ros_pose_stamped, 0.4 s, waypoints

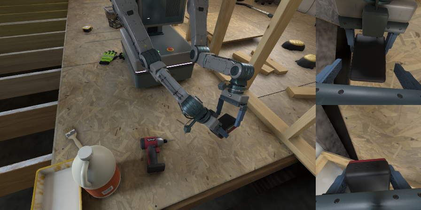R 807 39 175, 32 65 -69, -91 0 -42, 75. L 785 78 226, 40 -27 -87, -91 0 -42, 110. Camera 1085 -377 773, -63 25 -73, 33 94 3
right_pose: {position: {x: 0.8075, y: 0.0392, z: 0.1753}, orientation: {x: -0.700, y: 0.594, z: 0.098, w: 0.384}}
right_gripper: {position: 0.0749}
left_pose: {position: {x: 0.7846, y: 0.0783, z: 0.2256}, orientation: {x: -0.664, y: 0.704, z: -0.246, w: 0.055}}
left_gripper: {position: 0.1100}

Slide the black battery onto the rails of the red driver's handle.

right_pose: {position: {x: 0.8077, y: 0.0390, z: 0.1777}, orientation: {x: -0.699, y: 0.593, z: 0.099, w: 0.387}}
right_gripper: {position: 0.0649}
left_pose: {position: {x: 0.8003, y: 0.0676, z: 0.1931}, orientation: {x: -0.664, y: 0.703, z: -0.248, w: 0.056}}
